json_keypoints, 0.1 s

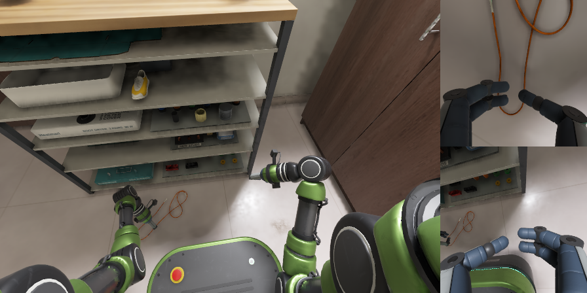R 408 -224 394, 36 8 -93, -8 -99 -11, 13, tips 0 -16 129, 12 15 131, -12 14 131. L 415 309 47, 0 1 -100, -76 -66 -1, 13, tips 0 16 130, 12 -15 131, -12 -14 131. Base. Camera 105 -11 1045, 59 -9 -80, -15 -99 0
{"right": {"points": [364.5, -233.0, 505.2, 409.5, -207.3, 395.7, 406.9, -240.3, 392.0], "thumb": [0.0, -16.0, 129.4], "index": [11.5, 14.5, 130.5], "middle": [-11.5, 14.2, 130.9]}, "left": {"points": [415.3, 307.4, 166.7, 402.5, 298.2, 46.6, 427.6, 320.0, 46.8], "thumb": [0.0, 15.7, 129.7], "index": [11.5, -14.8, 130.6], "middle": [-11.5, -14.4, 130.7]}, "base": [0.0, 0.0, 0.000]}

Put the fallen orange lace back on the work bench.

{"right": {"points": [364.4, -233.1, 505.1, 409.5, -207.4, 395.6, 406.9, -240.6, 391.9], "thumb": [0.0, -15.3, 129.2], "index": [11.5, 14.7, 130.4], "middle": [-11.5, 13.8, 130.6]}, "left": {"points": [445.8, 269.5, 172.5, 439.5, 254.3, 52.4, 452.2, 285.7, 52.6], "thumb": [0.0, 15.9, 129.5], "index": [11.5, -14.7, 130.5], "middle": [-11.5, -14.2, 130.2]}}
